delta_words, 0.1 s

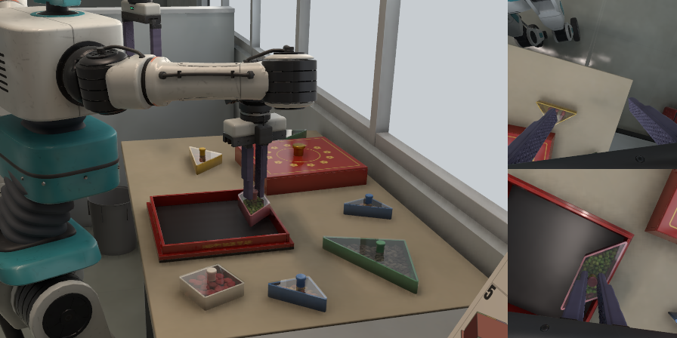R 8 529 1292, 0 100 0, 86 0 51, 17. L -293 338 1712, 0 100 0, -62 0 78, 128. Base. Camera 593, 1 35 94, 100 -2 0

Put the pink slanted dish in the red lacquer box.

R down 5 close 17 L right 0 B500500500
